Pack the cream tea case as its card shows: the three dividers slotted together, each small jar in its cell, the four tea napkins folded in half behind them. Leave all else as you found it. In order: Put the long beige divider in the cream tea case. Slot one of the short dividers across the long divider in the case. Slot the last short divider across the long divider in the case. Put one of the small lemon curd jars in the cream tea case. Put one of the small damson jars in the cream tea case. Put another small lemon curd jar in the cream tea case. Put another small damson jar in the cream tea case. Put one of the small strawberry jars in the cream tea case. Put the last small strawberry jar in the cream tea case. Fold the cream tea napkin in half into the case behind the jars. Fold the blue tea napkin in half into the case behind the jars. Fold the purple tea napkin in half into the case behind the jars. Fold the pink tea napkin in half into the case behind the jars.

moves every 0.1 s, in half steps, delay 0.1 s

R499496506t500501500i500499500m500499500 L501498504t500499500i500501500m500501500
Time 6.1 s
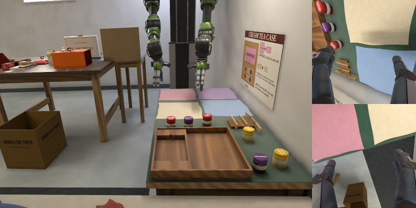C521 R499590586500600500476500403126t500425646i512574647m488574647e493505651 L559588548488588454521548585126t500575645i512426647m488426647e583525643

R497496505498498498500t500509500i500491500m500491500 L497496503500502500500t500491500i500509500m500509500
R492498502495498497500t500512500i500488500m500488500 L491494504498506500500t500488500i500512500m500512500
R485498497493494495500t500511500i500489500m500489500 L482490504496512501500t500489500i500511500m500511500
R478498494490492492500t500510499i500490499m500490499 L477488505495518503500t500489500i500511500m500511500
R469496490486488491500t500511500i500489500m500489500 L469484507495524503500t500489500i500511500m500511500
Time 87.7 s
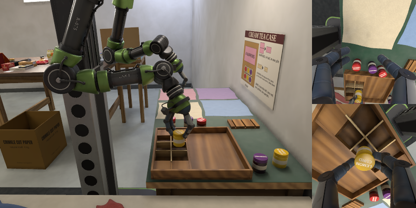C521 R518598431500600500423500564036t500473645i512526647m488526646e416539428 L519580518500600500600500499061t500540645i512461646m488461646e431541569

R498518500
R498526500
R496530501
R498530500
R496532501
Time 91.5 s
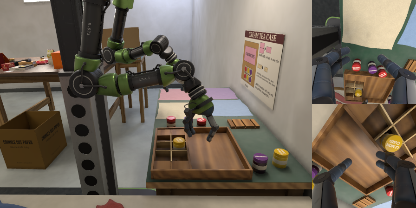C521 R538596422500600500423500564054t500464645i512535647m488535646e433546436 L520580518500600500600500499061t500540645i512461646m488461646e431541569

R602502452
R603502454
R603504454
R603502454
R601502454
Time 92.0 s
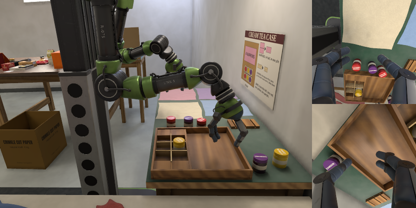C521 R561597412500600500423500564054t500464645i512535647m488535646e460550435 L519580518500600500600500499061t500540645i512461646m488461646e431541570

R595502455
R585502459
R573502466
R560500473
R543500479
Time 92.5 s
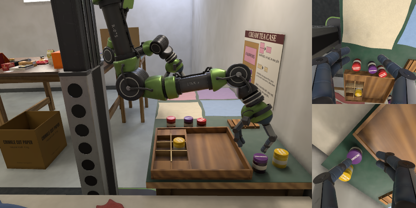C521 R577597404500600500423500564054t500464645i512535647m488535646e475548432 L520580518500600500600500499061t500540645i512461646m488461646e431541570

R530500486
R517500492
R507502496
hold
hold
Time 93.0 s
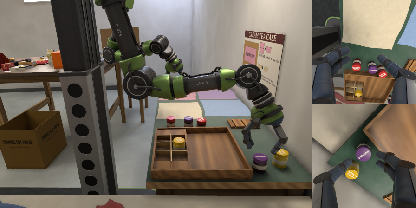C521 R583598402500600500423500564054t500464645i512535647m488535646e482547431 L519580518500600500600500499061t500540645i512461646m488461646e431541570

hold
R498508500
R498516500
R498526500
R498534498
R498538498
R498540498
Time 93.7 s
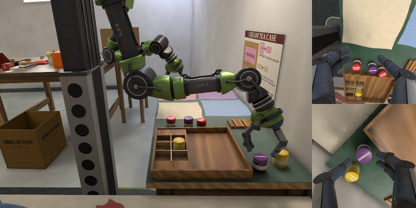C521 R583601402500600500423500564054t500464645i512535647m488535646e482547431 L519580518500600500600500499061t500540645i512461646m488461646e431541570

R498536500
R498530500
hold
R496510501
hold
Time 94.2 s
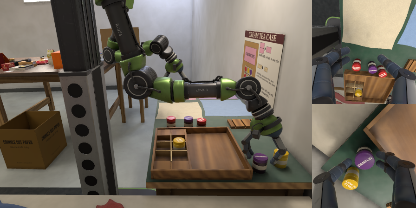C521 R583607402500600500423500564054t500464645i512535647m488535646e482547430 L519580518500600500600500499061t500540645i512461646m488461646e431541570

hold
hold
Rt500504500i500496500m500496500
Rt500505500i500495500m500495500
Ri500495500m500495500
Rt500504500i500495500m500495500
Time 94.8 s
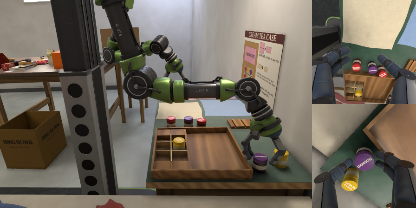C521 R583608402500600500423500564048t500466645i512532647m488532647e482547430 L519580518500600500600500499061t500540645i512461646m488461646e431541570

Rt500504500i500495500m500495500
Rt500504500i500494500m500495500
Rt500504500i500494500m500495500
Rt500501500i500498500m500499500
Rt500506498i500495498m500495498
Rt500511497i500491497m500492498
Rt500513496i500490497m500490497
Rt500513497
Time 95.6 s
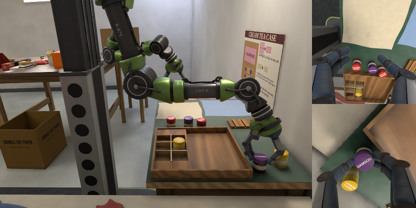C521 R583608402500600500423500564036t500472645i512526647m488526646e482547430 L519580518500600500600500499061t500540645i512461646m488461646e431541570

Ri500490497
Rm500490498
Ri500489497
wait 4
R498498498
hold
hold
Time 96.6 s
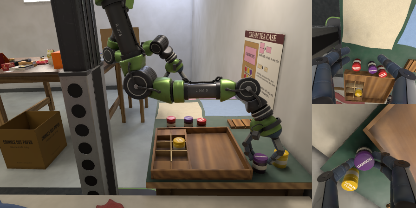C521 R583608402500600500423500564036t500473645i512526647m488525646e482547430 L519580518500600500600500499061t500540645i512461646m488461646e431541570

hold
R496490501
R496480501
R496464501
R496450501
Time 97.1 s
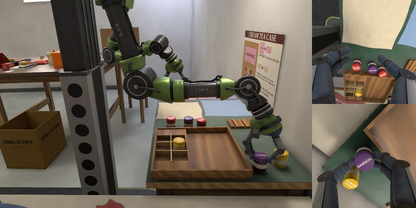C521 R583606402500600500423500564036t500473645i512526647m488525647e482547430 L520580518500600500600500499061t500540645i512461646m488461646e431541570

R496436501
R492432502
R477436505
R457448509
R430466515
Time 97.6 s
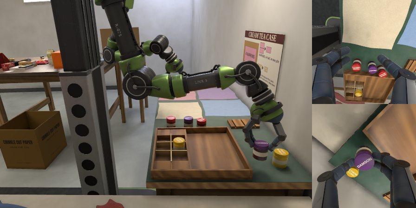C521 R581594402500600500423500564036t500473645i512526647m488525647e481547431 L520580518500600500600500499061t500540645i512461646m488461646e431541570

R408482519
R392494523
R385500524
R381502525
R379502526
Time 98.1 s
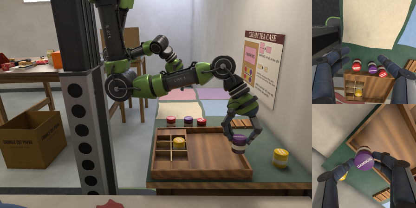C521 R563591406501600500423501564036t500473645i512526647m488525647e465549434 L519580518500600500600500499061t500540645i512461646m488461646e431541570

R378502524
R378500524
R378500524
R381500525
R385502524
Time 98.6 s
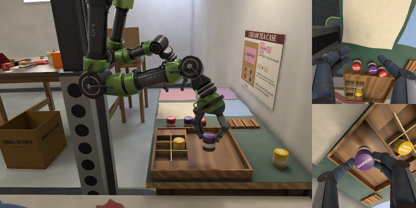C521 R539590411501600500423501564036t500473645i512526647m488525647e441548439 L519580518500600500600500499061t500540645i512461646m488461646e431541570

R392502523
R406504520
R424508516
R443518510
R462528506
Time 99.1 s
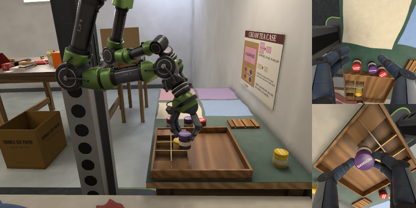C521 R520591415501600500423501564036t500473645i512526647m488525647e420541443 L519580518500600500600500499061t500540645i512461646m488461646e431541569

R478534503
R488538502
R494536501
R496534501
R498532498
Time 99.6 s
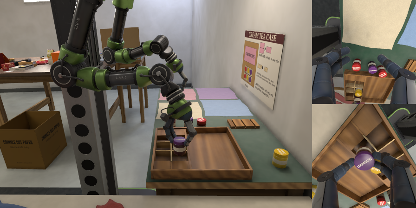C521 R517598416500600500423500564036t500473645i512526647m488525647e416539444 L520580518500600500600500499061t500540645i512461646m488461646e431541569

R498532498
R498532498
R498530500
R498528500
R498526500
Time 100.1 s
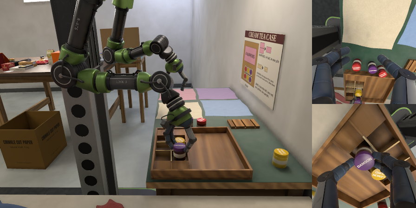C521 R517604416500600500423500564036t500473645i512526647m488525647e416539444 L519580518500600500600500499061t500540645i512461646m488461646e431541569

hold
hold
R498504498
hold
hold
hold
